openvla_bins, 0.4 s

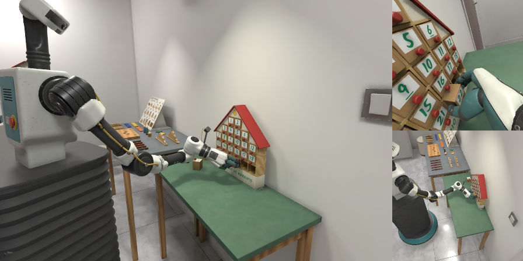R 186 156 1076, 76 40 51, 47 20 -86, 40, tips 15 19 124, 24 74 125, 6 74 125, -10 43 56, -22 42 51. Base. Camera 506, -2 -97 -24

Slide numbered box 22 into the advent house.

125 131 126 128 130 128 132 127 110 131 129 140 129 128 140 130 128 127 129 128 128 128 128 128 128
